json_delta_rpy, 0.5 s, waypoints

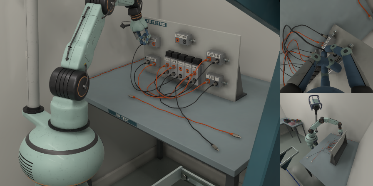R 591 261 206, 27 1 -96, 96 4 27, 15, tips 0 28 101, 9 -2 142, -9 -3 142. Base. Camera -644 -1115 778, 59 68 -43, 74 -67 -4

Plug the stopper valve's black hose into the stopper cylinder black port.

{"arm": {"position": {"x": 10.3, "y": 0.9, "z": 2.9}, "rotation": {"roll": 0.6, "pitch": -11.1, "yaw": 0.0}, "grip": 0.01, "index": {"index_x": -13.5, "index_y": 2.4, "index_z": -6.2}, "middle": {"middle_x": 13.2, "middle_y": 2.1, "middle_z": -6.3}}, "base": {"forward": 0.2, "left": 0.0, "turn_left": 0.0}}
